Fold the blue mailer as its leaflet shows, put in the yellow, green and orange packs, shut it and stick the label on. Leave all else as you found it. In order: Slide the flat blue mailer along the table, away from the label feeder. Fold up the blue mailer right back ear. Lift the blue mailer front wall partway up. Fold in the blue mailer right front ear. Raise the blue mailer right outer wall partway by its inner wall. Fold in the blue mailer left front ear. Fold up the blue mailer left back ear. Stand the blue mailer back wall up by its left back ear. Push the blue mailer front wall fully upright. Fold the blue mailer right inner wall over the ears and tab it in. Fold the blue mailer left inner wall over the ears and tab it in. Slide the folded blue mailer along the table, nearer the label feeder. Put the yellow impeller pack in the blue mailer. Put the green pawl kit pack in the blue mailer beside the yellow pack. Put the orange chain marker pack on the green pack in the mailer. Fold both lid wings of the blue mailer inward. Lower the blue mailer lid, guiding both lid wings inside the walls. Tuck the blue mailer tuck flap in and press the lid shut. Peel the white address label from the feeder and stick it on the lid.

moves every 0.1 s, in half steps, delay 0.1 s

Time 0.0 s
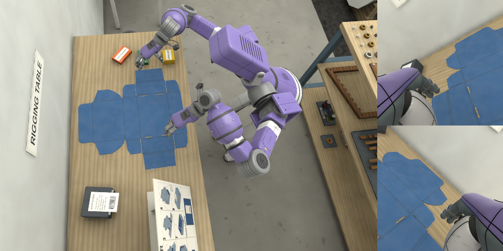C566 R471773457500600500408500461096t515488623i521606624m504606625r487607622e513765528 L508764374500600500592500539096t515512623i521394624m504394625r487393622e575737325

hold
E509497
E531489
E563477
E596465
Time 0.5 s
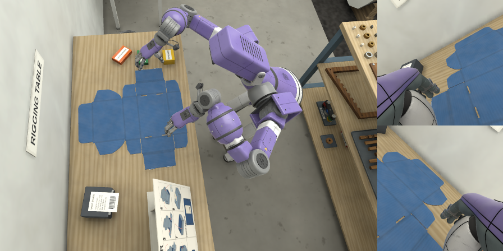C566 R471773457500600500408500461096t515488623i521606624m504606625r487607622e513765528 L508764374500600500592500539096t515512623i521394624m504394625r487393622e575737325

E622455
E638450
E643448
E633451
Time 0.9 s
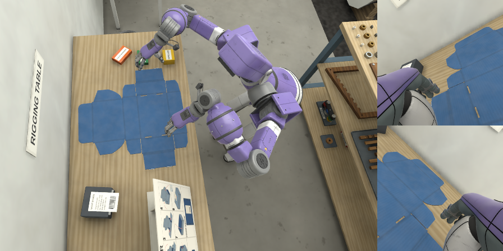C566 R471773457500600500408500461096t515488623i521606624m504606625r487607622e513765528 L508764374500600500592500539096t515512623i521394624m504394625r487393622e575737325

E613459
E582470
hold
hold
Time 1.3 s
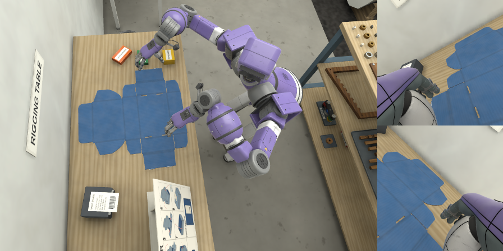C566 R471773457500600500408500461096t515488623i521606624m504606625r487607622e513765528 L508764374500600500592500539096t515512623i521394624m504394625r487393622e575737325

hold
hold
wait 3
R500498500 L500498500
R500490500e499496498 L500490500e492506501
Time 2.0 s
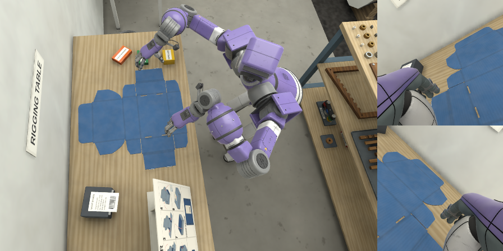C566 R471773457500600500408500461096t515488623i521606624m504606625r487607622e513765528 L508764374500600500592500539096t515512623i521394624m504394625r487393622e575737325

R500478500e500486496 L501478502e486508502
R502466499e500474496 L501466502e486498503
R502454499e500466494 L500454500e485490506
R500446500e498462490 L502448499498500501500e486484508
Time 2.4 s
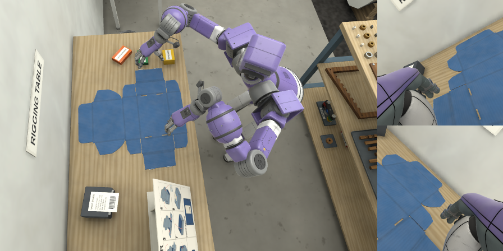C566 R472767457500600500408500461096t515488623i521606624m504606625r487607622e512760526 L508758374500600500592500539096t515512623i521394624m504394625r487393622e572737326

R498450501e500460494 L500450500e490478508
R500462500501500502500e504466499 L500460500e494478507
R500460500e504464499 L500460500500500500500e496476506
R500456500e504460499 L500458500e498472505
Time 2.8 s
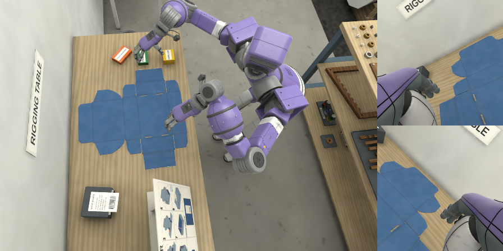C566 R471755457499600500408499461096t515488623i521606624m504606625r487607622e513751525 L508746374499600500592501539096t515512623i521394624m504394625r487393622e570731328

R500454500e504458499 L500456500e496470506
R500454500e504458499 L500454500e495470509
R500456500e504456499 L498454501e495470509
R500456500e504456500 L500456500e497470508
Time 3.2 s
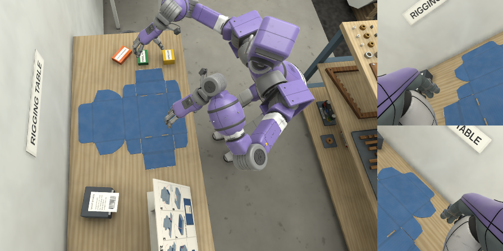C566 R471745457499600500408499462096t515488623i521606624m504606625r487607622e513741525 L508736374499600500592501539096t515512623i521394624m504394625r487393622e569724329

R500458500e504458499 L500458500e497472508
R500460500e504460499 L500460500e497474508
R500464500e504460500 L498464501e497478510
R499474498e508466503 L498474501e497486508
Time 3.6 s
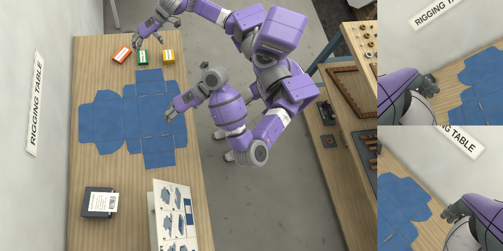C566 R471737457499600500408499461096t515488623i521606624m504606625r487607622e514732524 L508728374499600500592501539096t515512623i521394624m504394625r487393622e568719331

R497486499499500498500e508476503 L497488499e496498506
R497496499 Le497506503
L500504500501500497500
hold
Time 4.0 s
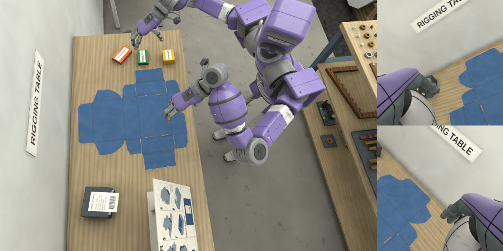C566 R471735457500600500408500461096t515488623i521606624m504606625r487607622e515729525 L507726374500600500592500538096t515512623i521394624m504394625r487393622e567719332

hold
hold
E496502
L500498500 E475512
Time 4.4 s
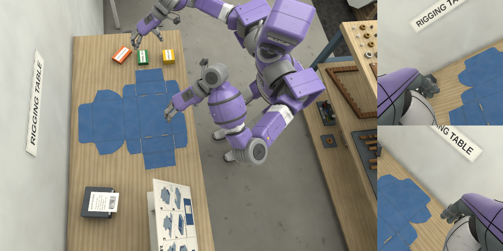C566 R471735457500600500408500461096t515488623i521606624m504606625r487607622e515729525 L508726374500600500592500539096t515512623i521394624m504394625r487393622e567719332

E443527
E409543
E384555
E376559
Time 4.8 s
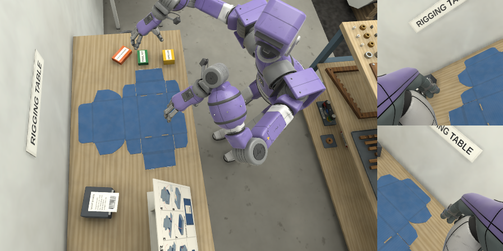C566 R471735457500600500408500461096t515488623i521606624m504606625r487607622e515729525 L508726374500600500592500539096t515512623i521394624m504394625r487393622e567719332

E385555
R502500501 E409543
E444527
hold
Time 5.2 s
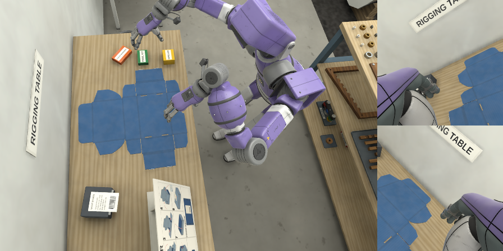C566 R471735457500600500408500461096t515488623i521606624m504606625r487607622e515729525 L508726374500600500592500539096t515512623i521394624m504394625r487393622e567719332

hold
hold
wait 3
B500500499
B498504493
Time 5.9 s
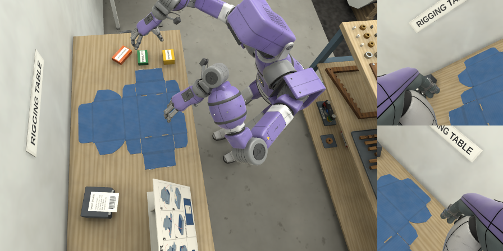C566 R471735457500600500408500462096t515488623i521606624m504606625r487607622e515729525 L507726374500600500592500538096t515512623i521394624m504394625r487393622e567719332

B496512481
B494520467
B492526457
B490530451
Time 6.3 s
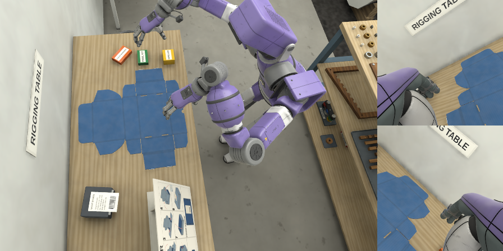C566 R477735463500600500405500468096t515488623i521606624m504606625r487607622e528729527 L507726377500600500595500532096t515512623i521394624m504394625r487393622e562719331

B490531449
B490530450
B492527456
B494520467
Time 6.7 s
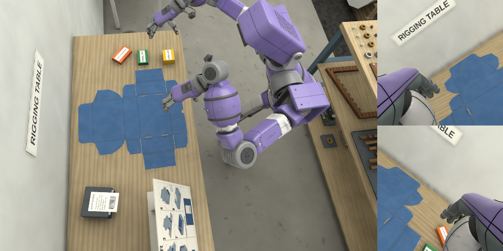C566 R491734472500600500401500483096t515488623i521606624m504606625r487607622e550729528 L507726383500600500599500517096t515512623i521394624m504394625r487393622e555719329

B496512479
hold
hold
hold
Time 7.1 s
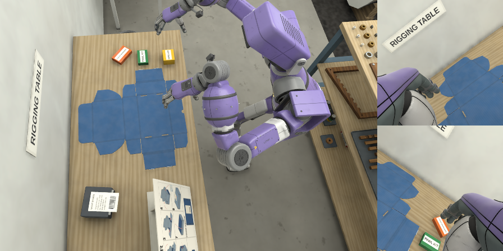C566 R495735475500600500401500488096t515488623i521606624m504606625r487607622e556729528 L507726385500600500599500512096t515512623i521394624m504394625r487393622e553719329

hold
hold
hold
hold
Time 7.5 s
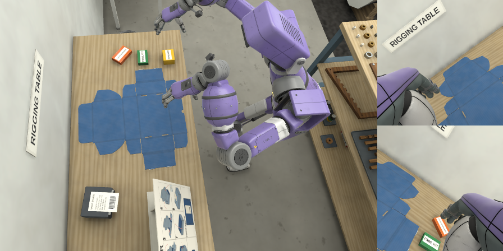C566 R495735475500600500401500488096t515488623i521606624m504606625r487607622e555729528 L507726385500600500599500512096t515512623i521394624m504394625r487393622e553719329

hold
R500500498
R501502492494500499500
R502508482488498497500
R501512470481498494500
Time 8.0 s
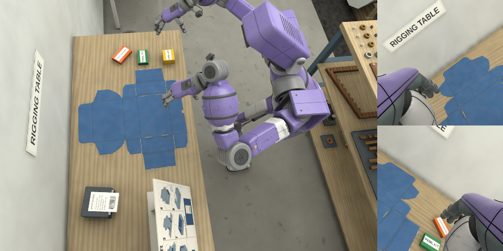C566 R495735473501600496401500487096t515488623i521606624m504606625r487607622e555730528 L507726385500600500599500512096t515512623i521394624m504394625r487393622e553719329

R505512456471500491500e498508498
R508514445461500485500e504508502
R512512435454500481500e502512500
R516506427446502476500e504518500
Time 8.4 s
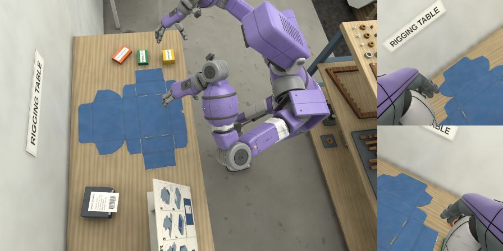C566 R497738460511594469401507486096t515488623i521606624m504606625r487607622e555732528 L507726385500600500599500512096t515512623i521394624m504394625r487393622e553719329

R519498420437506469500e504522500
R522488418430510462500e506524501
R521476422423514453500e508530501
R516458429418516442500e508528501
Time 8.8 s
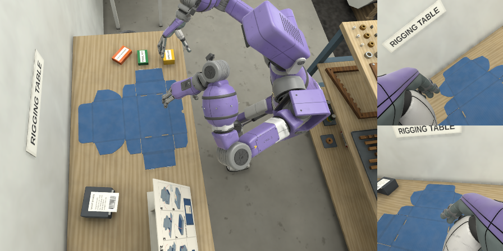C566 R502735443528567431404525484096t515488623i521606624m504606625r487607622e556738528 L507726385500600500599500512096t515512623i521394624m504394625r487393622e553719329

R507446442413520432500e508526501
R491436459408524421500e512532501
R470432484408526411500e514534502
R447434508403528400500e514534500
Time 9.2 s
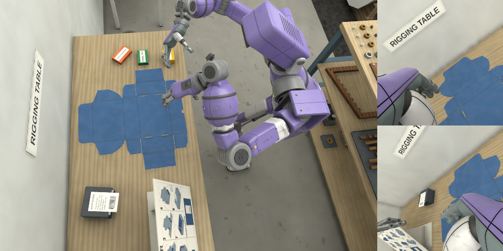C566 R501717431527481406429562467096t515488623i521606624m504606625r487607622e558744528 L507726385500600500599500512096t515512623i521394624m504394625r487393622e553719329

R424446529400528392500e514534500
R406464546402526390500e509532495
R394486548404524390500e498530486
R393504540407522397500e485526476
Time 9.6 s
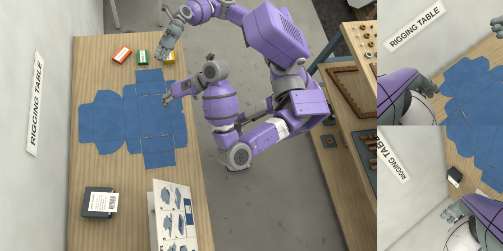C566 R482707439475425439470566431096t515488623i521606624m504606625r487607622e560751526 L507726385500600500599500512096t515512623i521394624m504394625r487393622e553719329

R401526523413518403500e475520469
R411548508418516406500e468516464
R422570493424516405500e464512460
R436592481427516403500e465508458
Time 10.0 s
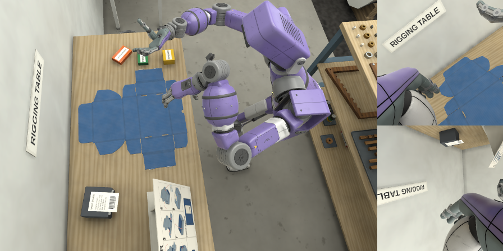C566 R456718446412453498494515401096t515488623i521606624m504606625r487607622e553755519 L507726385500600500599500512096t515512623i521394624m504394625r487393622e553719329

R457606471434518408500e465504458
R476618465440520407500e467504458
R492616469446524409500e469500458
R501600488453532418500e474496463
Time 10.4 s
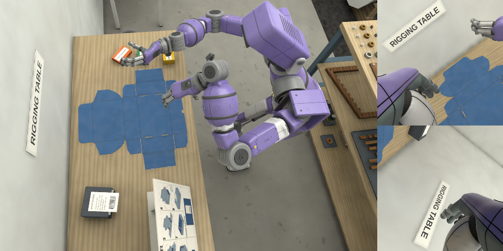C566 R449745440405525519475478406096t515488623i521606624m504606625r487607622e546756509 L507726385500600500599500512096t515512623i521394624m504394625r487393622e553719329

R505584511454540424500e478498465
R504560533457546433500e481498472
R507544547459548439500e485498476
R510534553460550443500e488498479
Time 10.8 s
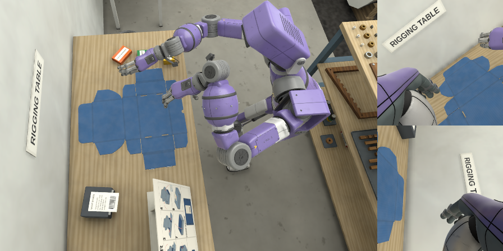C566 R452761445436571528438473426096t515488623i521606624m504606625r487607622e542756503 L507726385500600500599500512096t515512623i521394624m504394625r487393622e553719329

R514526552466548448500e490498481
R521522545467544452500e490498483
R526518533471540456500e492500485
R529514526474534461500e493500487
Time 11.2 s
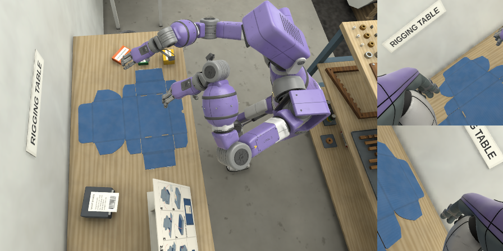C566 R458768456482597519408490462096t515488623i521606624m504606625r487607622e540756499 L507726385500600500599500512096t515512623i521394624m504394625r487393622e553719329

R528512519480528465500e493498489
R526508515483524470500e495498489
R521504510487518476500
R517504506490512481500
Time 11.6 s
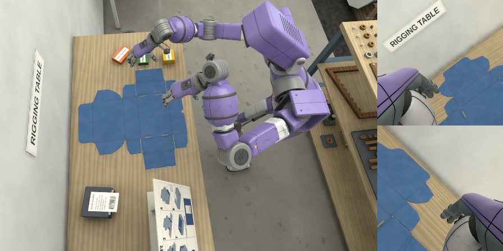C566 R465770459507600506402508480096t515488623i521606624m504606625r487607622e540755497 L507726385500600500599500512096t515512623i521394624m504394625r487393622e553719329

R512504503493508487500
R506500503497504494500
hold
hold
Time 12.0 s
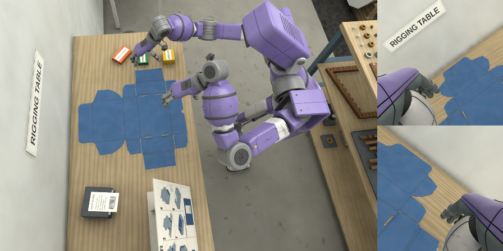C566 R467771459514599502402514483096t515488623i521606624m504606625r487607622e539755497 L507726385500600500599500512096t515512623i521394624m504394625r487393622e553719329

R492512499t500501500i500499500m500499500r500499500 L479540475500500498500t500499500i500501500m500501500r500501500e522502470
R484524496t500506501i500494501m500493500r500493500 L455580451501498494500t500494501i500506501m500507500r500507500e538510448
R483528494t500511501i500491501m500488500r500488500 L447596437501498494500t500489501i500509501m500512500r500512500e536530454
R480526496t500508501m500489500r500489500 L447596438501498494500t500492501m500511500r500511500
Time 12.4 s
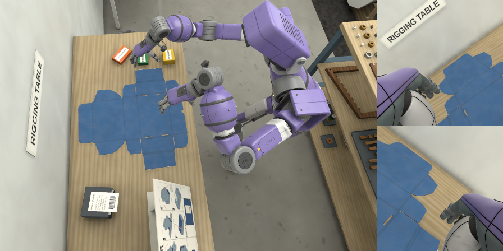C566 R465774458514599502402514483095t515492624i521602625m504602625r488602622e539756496 L501737378503600500599497513095t515508624i521398625m504398625r488397622e559722321

R482528500t500506500i500494500m500495500r500495500 L449598440501498494500t500494500i500506500m500505500r500505500
R482528498t500505500i500497500r500498500 L448594442502498496500t500495500i500503500r500502500
R482526496t500514501i500493501m500497500 L448594442500498496500t500486501i500507501m500503500
R482526496t500501500i500499500m500499500 L449598438501498494500t500499500i500501500m500501500
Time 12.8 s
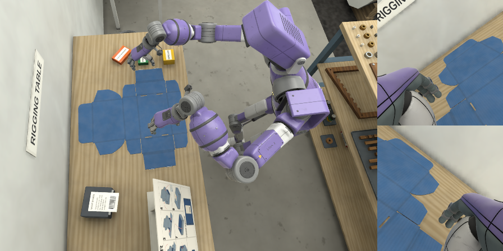C566 R460780458514599502402514483076t515503625i521593626m504594625r488594622e539757493 L488760364508600501599492514076t515497625i521407626m504406625r488406622e562732317

R482526498502502500500 L449596440501498494500
R482526498 L448596442500498496500
R482526498 L446596441500498496500
R482526498 L450590444500498496500
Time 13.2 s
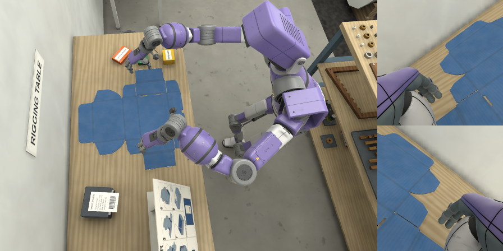C566 R456786457514599503402514484077t515501624i521593625m504593625r488594622e538757490 L477781350513599502598487515077t515499624i521407625m504407625r488406622e562740319

Rt500499500 L471554469t500501500
R498504500 L491520489
R500500500
hold
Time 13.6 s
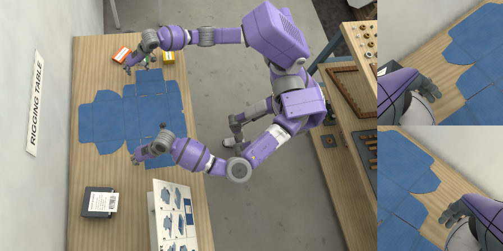C566 R455788457514599503402514484078t515500624i521593625m504593625r488594622e537757489 L474788346514599502598486516078t515499624i521407625m504407625r488406622e561743321

hold
R500500500
hold
Le497524510
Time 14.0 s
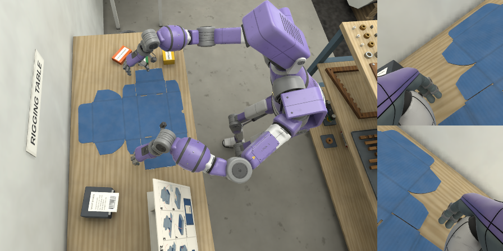C566 R455788457514599503402514484078t515500624i521593625m504593625r488594622e537757489 L474788346514599502598486516078t515500624i521407625m504407625r488406622e561743321

L498500502e498540518
Le498542520
Le497540522
Le497540524
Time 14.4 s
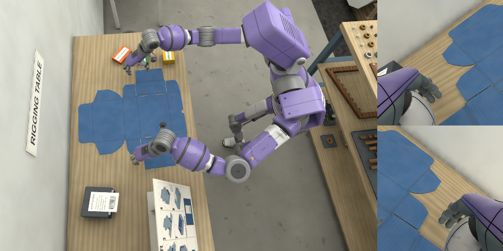C566 R455788457514599503402514484078t515500624i521593625m504593625r488594622e537758489 L473788346514599502598486516078t515500624i521407625m504407625r488406622e561752325

Le497538528
L500500500e497538530
Le497526524
hold
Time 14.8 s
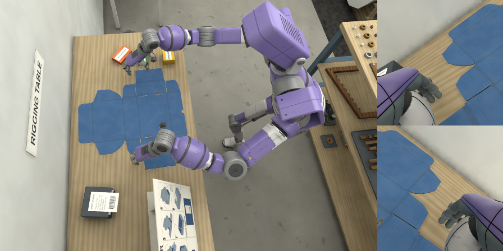C566 R455788457514599503402514484078t515500624i521593625m504593625r488594622e537758489 L473788346514599503598486516078t515500624i521407625m504407625r488406622e560759331

L500500498
hold
hold
R501540506 L501540506
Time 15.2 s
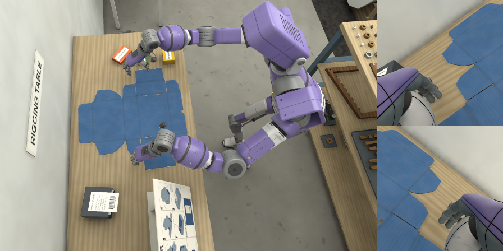C566 R455788457514599503402514484078t515500624i521593625m504593625r488594622e537757489 L473788346514599502598486516078t515500624i521407625m504407625r488406622e560759331

R503578510 L501578512
R503576508 L501574510
R500544502 L500542504
R500520500 L500522500
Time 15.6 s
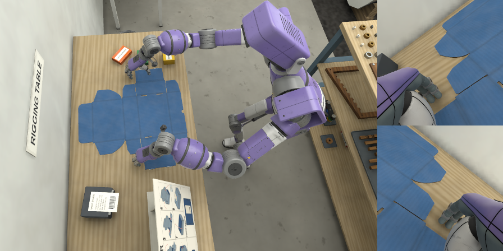C566 R455802458514599503402514484078t515500624i521593625m504593625r488594622e540763489 L474802348514599502598486516078t515500624i521407625m504407625r488406622e562765333

R502508500
hold
hold
R520506502 L518504500
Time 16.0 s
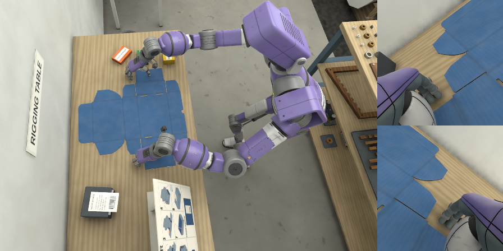C566 R455802458513599503402513484078t515500624i521593625m504593625r488594622e541763489 L473802348513599502598487516077t515500624i521407625m504407625r488406622e563765333

R540504505 L536502504
R557504509500502498500 L550502506
R565504512 L558502507500500496500
R569504512500502496500m500497501 L561502509500502496500
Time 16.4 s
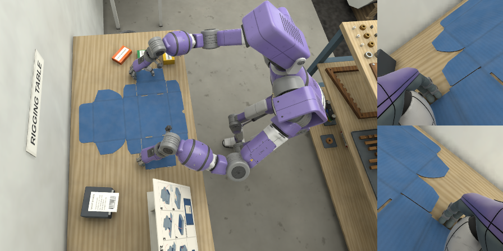C566 R464802459512599503402512485079t515500624i521594625m504595625r488594622e548769497 L481802349513599502598487516079t515500624i521406625m504405625r488406622e570769328

R567504512 L561504509m500502501
R567504510498502496500 L561504509500502498500
R569506510m500497501 L561504509
R569506510500502496500i500499500 L561504509500502496500
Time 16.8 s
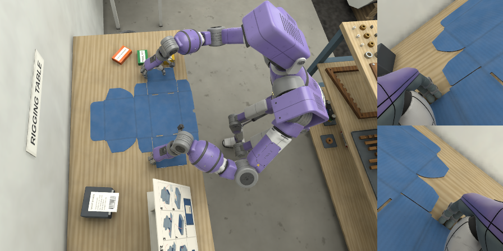C566 R480802462512599502402512486079t515500624i521594625m504594625r488594622e557773506 L496802351512599501598488514079t515500624i521406625m504405626r488406622e579772323

R569504512 L563504509i500501500m500503500
R569506512500502496500m500496500e540502539 L563504509500502496500
R569506510500502496500 L561502509
R571506510 L563502509
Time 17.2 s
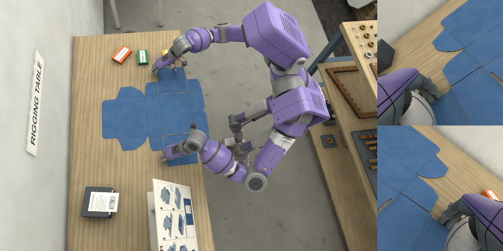C566 R492802464512599502402512487078t515500624i521593625m504593625r488594622e566774514 L507802353513599501598487513078t515500624i521407625m504407625r488406622e588773318

R565504510501502494500 L559502509500502496500e537494476
R541504507 L536502506
L512502501
hold
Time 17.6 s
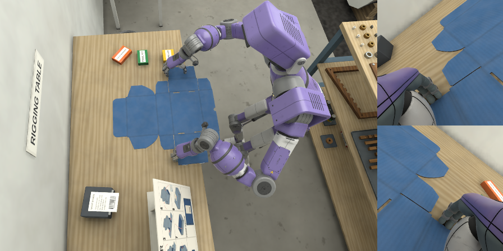C566 R503802465513599502402513488077t515500624i521593625m504593625r488594622e571774519 L517802354514599501598486512077t515500624i521407625m504407625r488406622e593772315

hold
R492482499500500498500m500499500 L490480499
R478460497m500499501 L478458497
R458450495m500501500 L458450495m500499500
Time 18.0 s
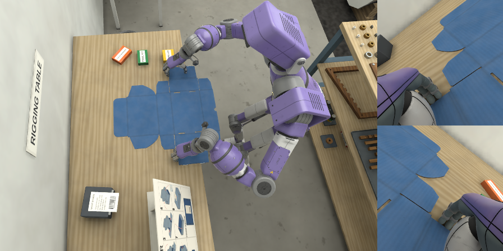C566 R502799465513599502402513488077t515500624i521593625m504591625r488594622e568773517 L515799354514599501598486512077t515500624i521407625m504408625r488406622e590771315

R451456492m500502500 L450458494
R464472494 L466474496
L488490499m500499500
L500498500
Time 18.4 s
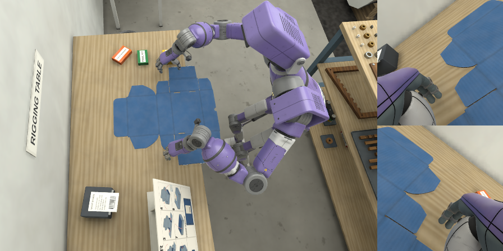C566 R493792464514599502402514488078t515500624i521593625m504593625r488594622e561771513 L507792353515599501598485512077t515500624i521407625m504407625r488406622e583769317

L500500500500500502500
hold
L500500500
hold
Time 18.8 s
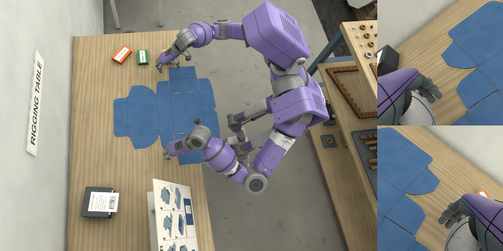C566 R494792464514599502402514488078t515500624i521593625m504593625r488594622e561771513 L507791353514599501598486512078t515500624i521407625m504407625r488406622e583769317

B496499500
B484497501
B470495502
B464494502
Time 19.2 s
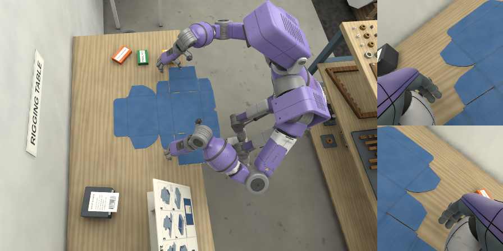C566 R499792465514599502402514488078t515500624i521593625m504593625r488594622e567771515 L513792354515599501598485513078t515500624i521407625m504407625r488406622e590769319

B469495501
B484497501
hold
hold
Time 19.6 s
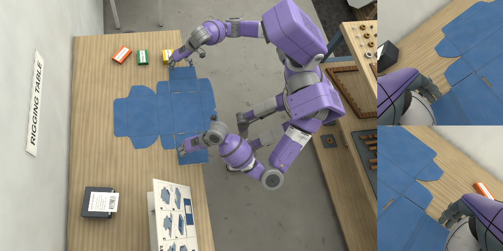C566 R508792468514599502402514488078t515500624i521593625m504593625r488594622e575771518 L522791357514599501598486513078t515500624i521407625m504407625r488406622e599769322

hold
hold
hold
hold
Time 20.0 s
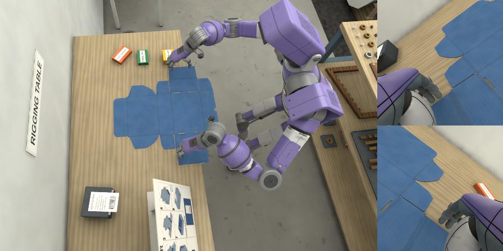C566 R508792468514599502402514488078t515500624i521593625m504593625r488594622e574771517 L522791357514599501598486513078t515500624i521407625m504407625r488406622e598769321

R465506488493488509500t500502500i500498500m500498500r500498500 L476506497500504500500t500501500i500498500m500499500r500499500
R436510476483476520500t500508500i500492500m500493500r500493500 L460510499502508500500t500507500i500493500m500493500r500494500
R440506479478468530500t500512500i500487500m500488500r500488500 L472510531502518502500t500508500i500492500m500492500r500493500
R460498485476460535500t500512500i500487500m500488500r500488500 L494508566502526504500r500494500
